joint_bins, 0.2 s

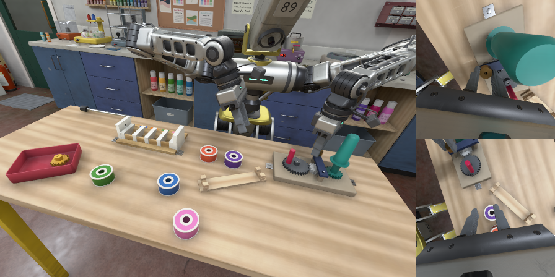R joints 124 41 -104 110 -59 64 -11, 406 -61 143, 11 43 -90, 97 -24 0, 34. L joints -48 136 56 116 116 -76 -69, 381 183 68, 0 0 -100, 77 -63 0, 26. Torso joints 241. Base. Camera 890 -121 411, -83 -7 -56, -12 99 5

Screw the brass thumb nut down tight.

128 128 128 128 128 128 128 79 117 123 141 128 121 119 47 0 128 128 128 128
